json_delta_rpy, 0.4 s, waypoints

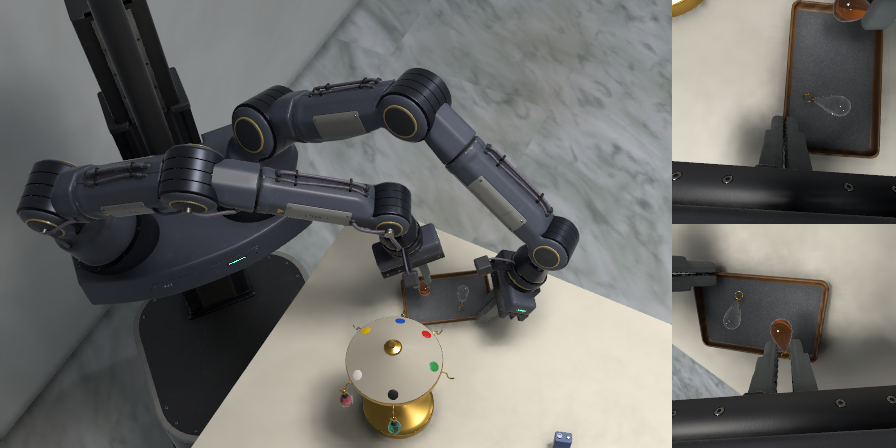R 389 350 61, 4 19 -98, -15 -97 -20, 12. L 479 431 21, -14 -45 -88, -95 30 0, 2. Camera 1185 19 1424, -58 14 -81, 36 93 -10

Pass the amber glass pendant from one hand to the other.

{"right": {"position": {"x": 1.5, "y": -19.7, "z": 27.5}, "rotation": {"roll": 18.2, "pitch": 5.4, "yaw": -23.0}, "grip": 0.04}, "left": {"position": {"x": 4.9, "y": 7.6, "z": 0.9}, "grip": 0.00}}
